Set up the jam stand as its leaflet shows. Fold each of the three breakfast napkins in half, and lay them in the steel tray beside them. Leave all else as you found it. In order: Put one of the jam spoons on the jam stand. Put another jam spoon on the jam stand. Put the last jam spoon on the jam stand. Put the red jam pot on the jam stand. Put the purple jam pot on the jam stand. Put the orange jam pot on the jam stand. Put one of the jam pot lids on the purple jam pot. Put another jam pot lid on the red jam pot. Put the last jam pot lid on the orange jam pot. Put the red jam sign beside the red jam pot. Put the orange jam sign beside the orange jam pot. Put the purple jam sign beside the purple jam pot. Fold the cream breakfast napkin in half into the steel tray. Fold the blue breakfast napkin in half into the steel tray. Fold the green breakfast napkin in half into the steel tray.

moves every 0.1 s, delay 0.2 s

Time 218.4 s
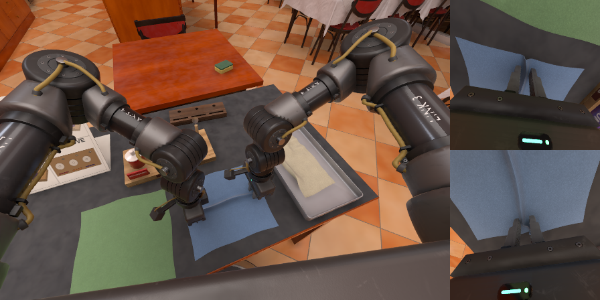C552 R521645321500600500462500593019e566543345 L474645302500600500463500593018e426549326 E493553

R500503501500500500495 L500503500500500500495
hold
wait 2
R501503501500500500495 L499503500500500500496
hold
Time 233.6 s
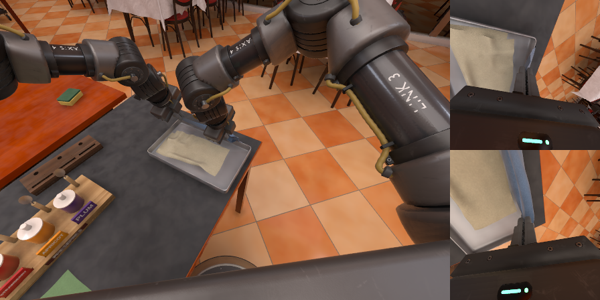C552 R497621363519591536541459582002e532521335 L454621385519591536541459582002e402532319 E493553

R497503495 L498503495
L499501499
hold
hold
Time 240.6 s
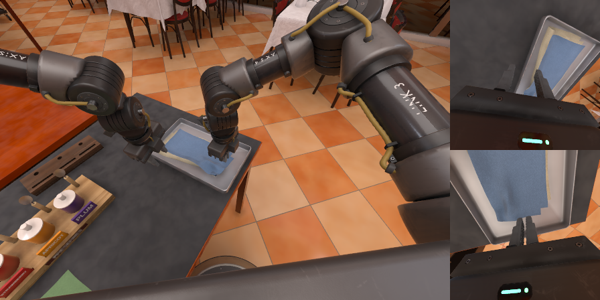C552 R498634348503600506546493589006e545531341 L445622338507599515536484592044e389523311 E493553

R505517504e505511502 L504494477493497503500
R503516502 L504495481494498502500
R502512501 L504495485495498502500
R501508501 L503497489
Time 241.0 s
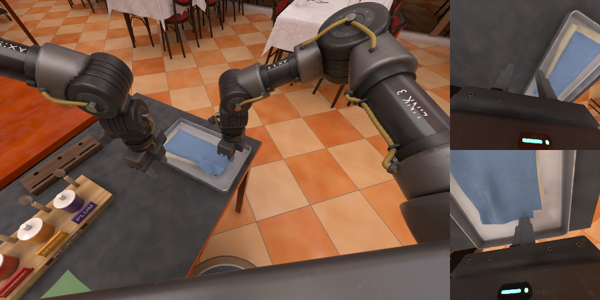C552 R502641351500600500546500589000e553537343 L447619326501600504531496595047e395517312 E493553

R501503501 L502498494498499501500
hold
hold
hold
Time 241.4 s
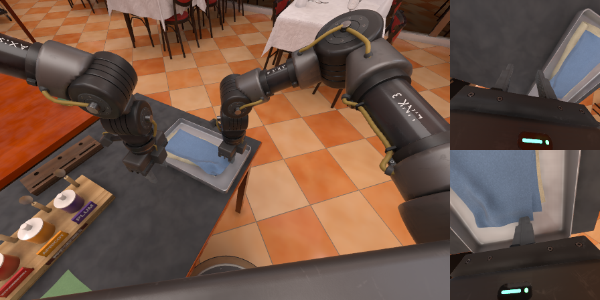C552 R502644352500600501546500589000e553540344 L449618322500600500529500596047e397516313 E493553

R501501502
R501501503
R501501504
R502501504
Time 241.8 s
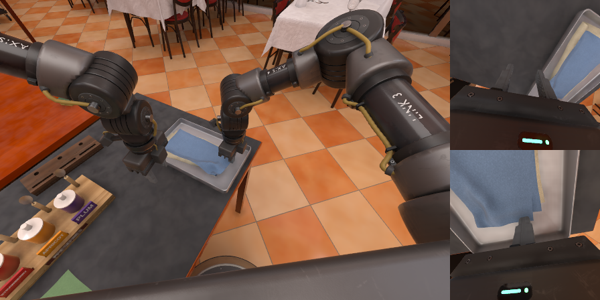C552 R503644352500600501546500589000e553540344 L449618322500600500529501596047e397516313 E493553

R502501504
R502501504
R502501504
R502501504
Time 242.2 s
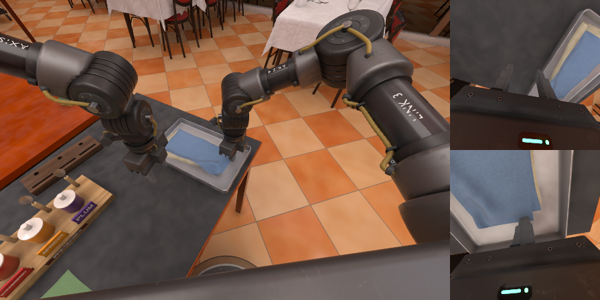C552 R503644354500600500546500589000e553540344 L449618322500600500529501596047e397516313 E493553

R501501504
R501501503
R501501502
hold
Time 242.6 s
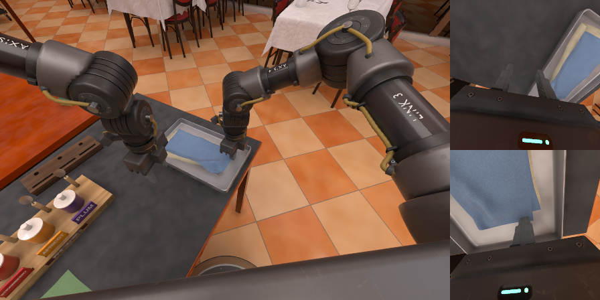C552 R504644356500600501546500589000e554540344 L449618322500600500529501596047e397516313 E493553

hold
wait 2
L500503507
L500505516500500500497
R500501500 L499508524
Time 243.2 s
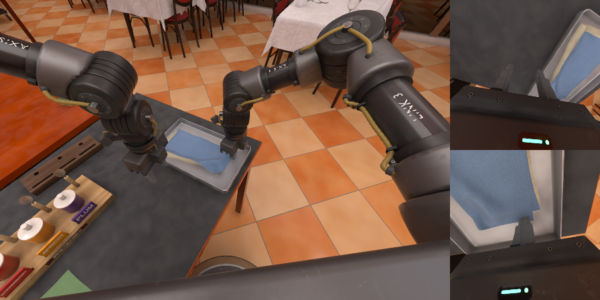C552 R504644356500600501546500589000e554540344 L449618323500600500529500596047e398516313 E493553

L499509530
L500511534501501500497
L500511536501501500494
L499512538
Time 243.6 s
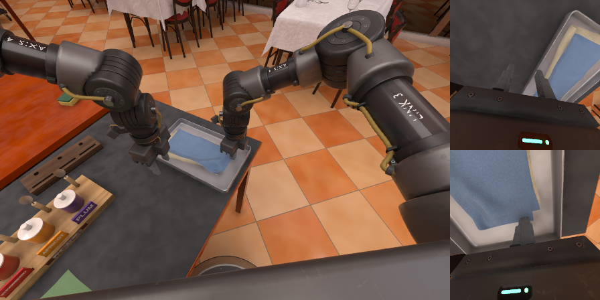C552 R504644356500600501546500589000e554540344 L448621332500600499529501596044e399519314 E493553

L499512538500500500497e515510508
L500512538e517510508
L500512537501501500497e517512508
L499514534
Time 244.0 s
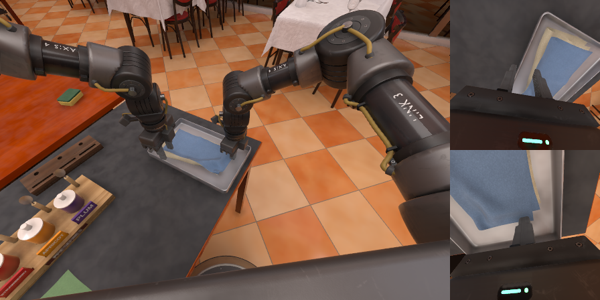C552 R504644356500600501546500589000e554540344 L447627350500600499530501595035e407526319 E493553

L500516530
L500520521
L500522512
L500522505
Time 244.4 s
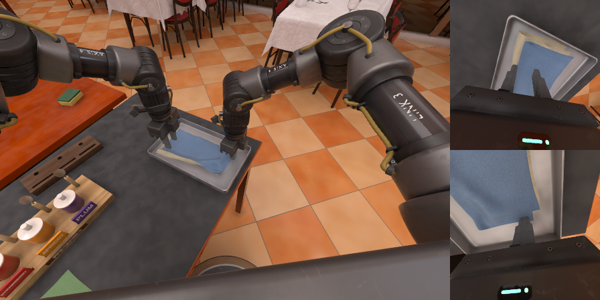C552 R504644356500600501546500589000e554540344 L447632363500600499531501595032e413531322 E493553

L500519502e498519502
L500513501e496516501
L499509501
hold
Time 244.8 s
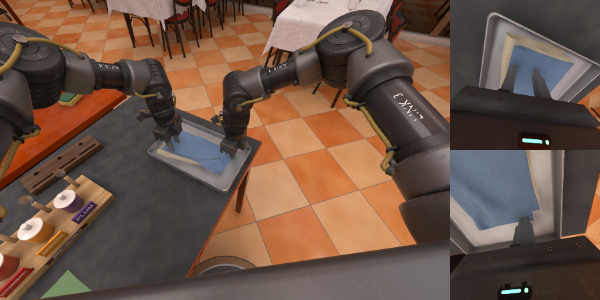C552 R504644356500600501546500589000e554540344 L447641367500600500531500595032e415540324 E493553

L501501500500500500497
hold
L500501500500500500496
hold
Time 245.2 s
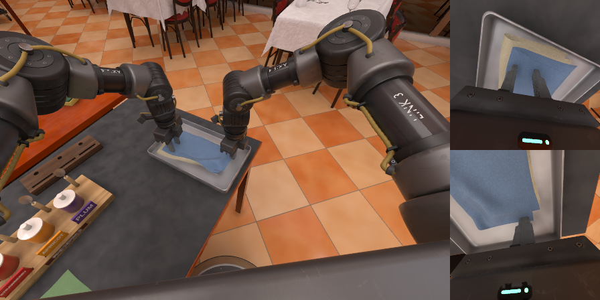C552 R504644356500600501546500589000e554540344 L447643367500600500531500595031e415542324 E493553

L500501500500500500503
hold
hold
R500501501
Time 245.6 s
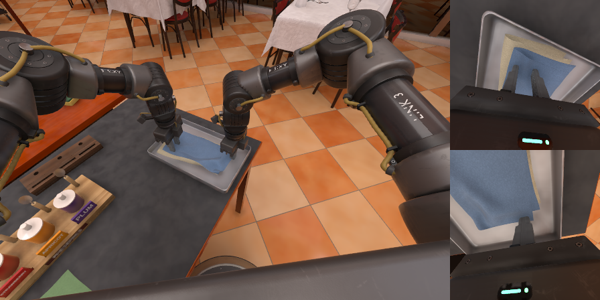C552 R504644356500600501546500589000e554540344 L447643367500600500531500595030e415542324 E493553

R500501503499499500500
R500501504499498500500
R500501504500498500500
R500501504500498499500
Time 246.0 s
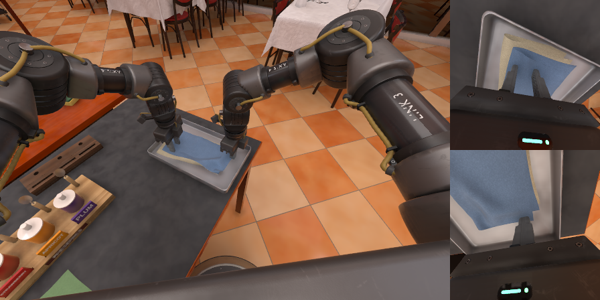C552 R504644357500600500545500589000e554540344 L447643367500600500531500595030e415542324 E493553

R500501504500498499500
R500501504500498500500
R501501505
R501501505500498500500
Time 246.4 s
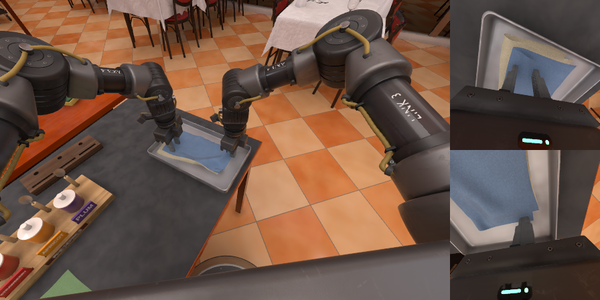C552 R504644358500600500542500591000e553540344 L447643367500600500531500595030e415542324 E493553

R500501504
R500501502501499500500
R500501501
hold
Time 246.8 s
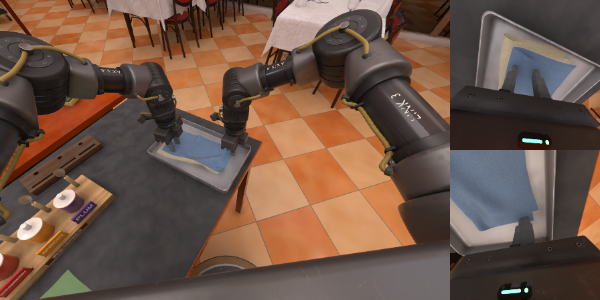C552 R504644360500600500540500592000e553540344 L447643367500600500531500595030e415542324 E493553

hold
R500496500 L500497500
R500489500500500500507 L500491500
R499481500e500483498 L500484500
R499475497500500500509 L500479498
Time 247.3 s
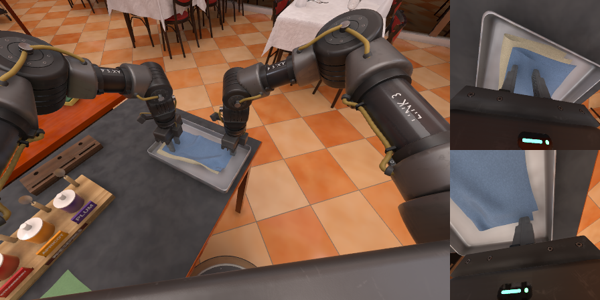C552 R504643360500600500540500592000e553539343 L447643367500600500531500595030e415541324 E493553

R499472492 L500475495
R498473487500499500507 L500475490500500500503
R497478477499498500500 L501479481
R495484466499498500507 L500484471499499500506
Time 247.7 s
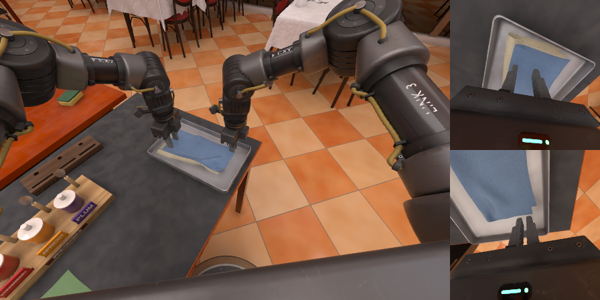C552 R504632358500600501540499592014e555529342 L447633365500600500531500595030e412533322 E493553

R495489461500498499500e498488497 L500487466
R495491460500497500508e494488496 L501489464500500500503
R494491459500497500500e494491497 L501490463
R495491458499497500507e491492497 L501490463499500500503
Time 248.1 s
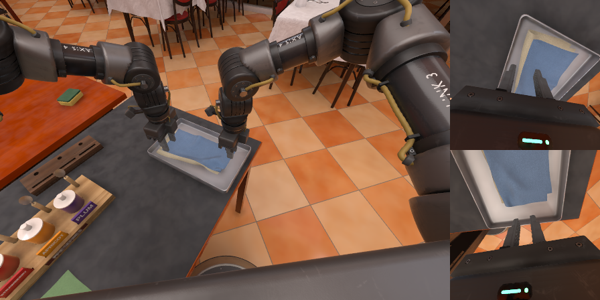C552 R502626345500600501537499593022e555525341 L447627355500600500530500595037e405528319 E493553

R495492459499497500500 L501490464
R495492461499498500505 L501491467
R495492465500498500500 L501492470500499500500
R496493469500498500504 L500493474500499500504
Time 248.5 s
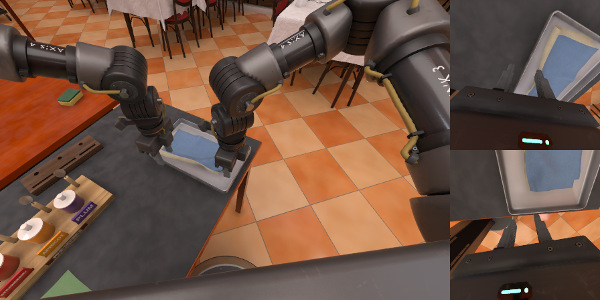C552 R500621325500600500533500594042e550521339 L448622337500600500530500595043e398523315 E493553

R497495474499498499500 L500494479
R497496478499498500500 L501495482
R498497484 L501496486
R499497488 L501497490
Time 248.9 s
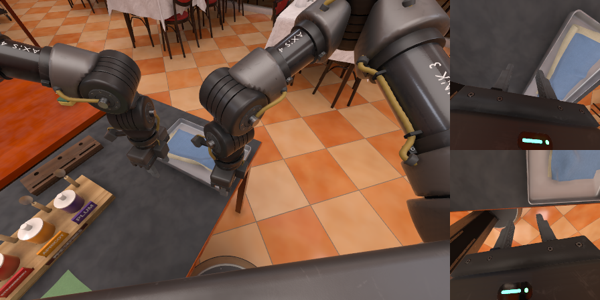C552 R499619313500600501530499595046e545519338 L448619327500600501529499596047e396521314 E493553

R499499494 L500499495
R499500498500499499503
R500500500 L500500500
R500500500500500500500
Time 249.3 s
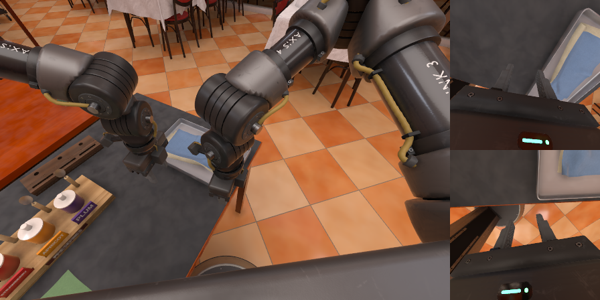C552 R498618308500600500530500596046e542518337 L449618322500600500529500596047e395520313 E493553

hold
hold
hold
hold
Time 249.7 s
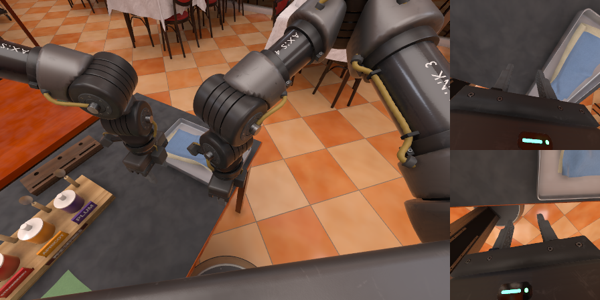C552 R498618308500600500529500596049e542518337 L449618322500600500529500596047e395520313 E493553

B500500501
B500500506
B500500513
B500500521
B500500529
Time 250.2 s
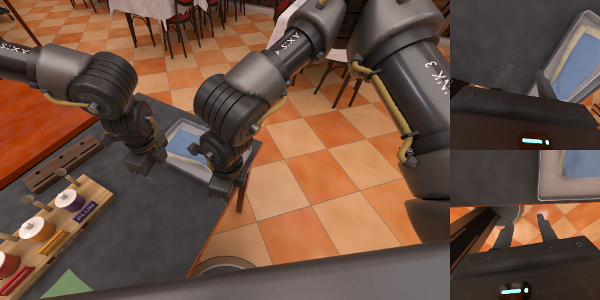C552 R498618308500600500529500596049e542518336 L449618322500600500529500596047e396520314 E493553

L499500499 B500500537
B500500544
B500500549
L499500500 B500500555
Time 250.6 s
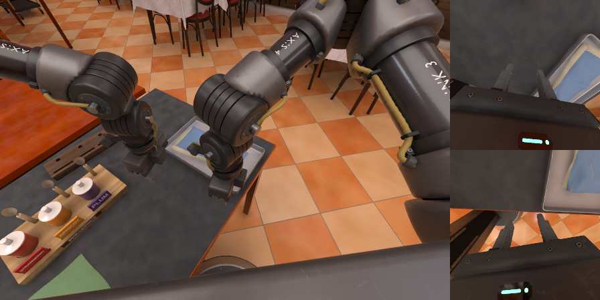C552 R498618308500600500529500596049e544518336 L449618322500600500529500596047e397520315 E493553

B500500561
B500500565
R499499500 B500500569
B500500573
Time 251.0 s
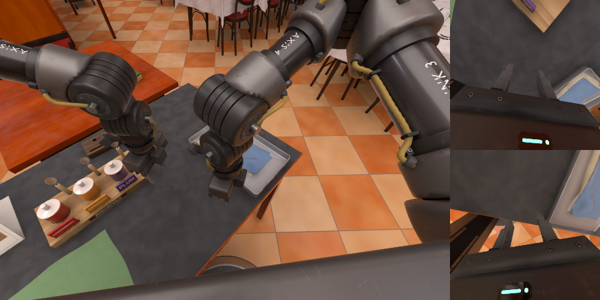C552 R498618308500600500529500596049e545518335 L448618322500600500529500596047e397520316 E493553

B500500577
R500500499 B500500580
L499499499 B500500581
B500500582
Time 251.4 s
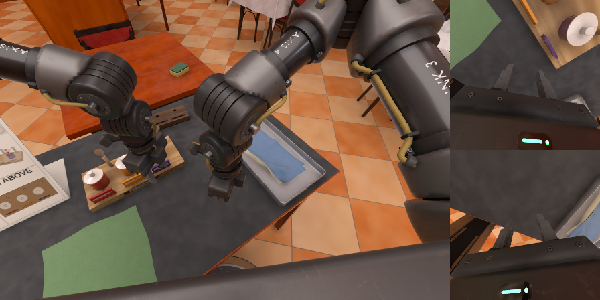C552 R498618308500600500529500596049e542518336 L448618322500600500529500596047e395520313 E493553

B500500582
B500500583
R500500500 B500500582
B500500578
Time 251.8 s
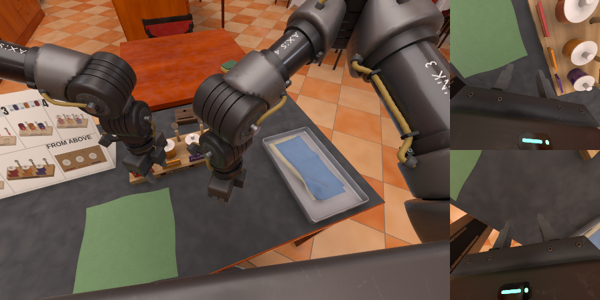C552 R498618308500600500529500596049e546518335 L448618322500600500529500596047e398520316 E493553

B500500576
L501500500 B500500573
B500500570
B500500566
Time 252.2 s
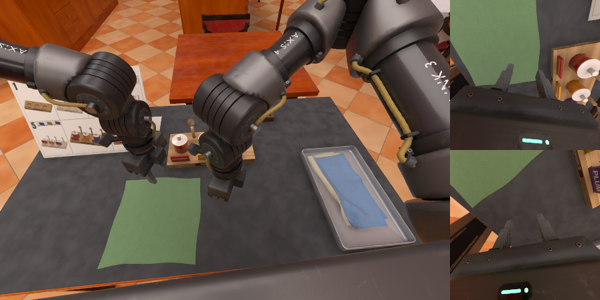C552 R498618308500600500529500596049e545518335 L448618322500600500529500596047e398520316 E493553

B500500561
B500500555
B500500548
B500500542
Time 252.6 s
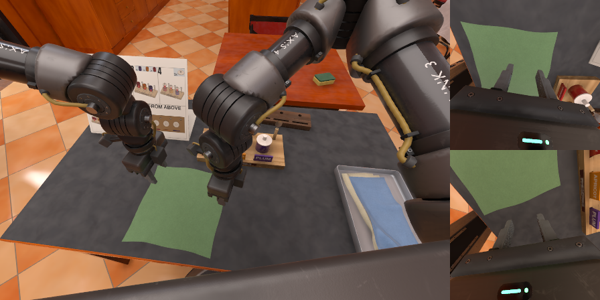C552 R498618308500600500529500596049e544518336 L449618322500600500529500596047e397520315 E493553

R501500500 L501500500 B500500535
B500500529
R501500500 B500500521
B500500513
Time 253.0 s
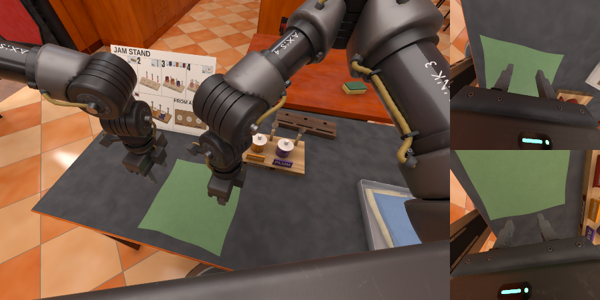C552 R498618308500600500529500596049e543518336 L449618322500600500529500596047e396520314 E493553

L502499500 B500500506
R501500500
hold
L500500500
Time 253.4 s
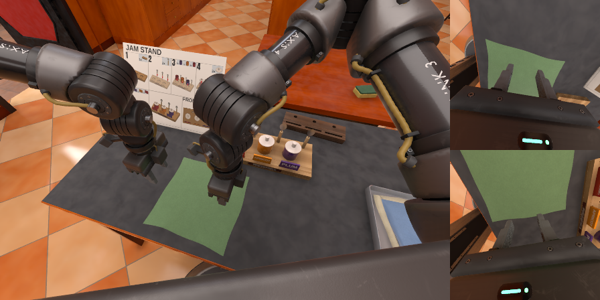C552 R498618308500600500529500596049e542518337 L449618322500600500529500596047e395520313 E493553

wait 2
R502507500500500500497 L502507500
R503514499500501500500 L505514500500501500497
R504522499 L507522501
R506527499500501500497 L508527502500501500500
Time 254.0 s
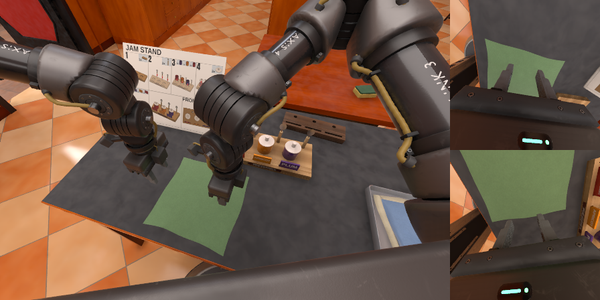C552 R498619308500600500529500596049e542519337 L449619322500600500529500596047e396521314 E493553

R507531499500502500500 L508530501500502500500
R506532499 L508532501
R504529499 L505529501
R502526499 L503526500
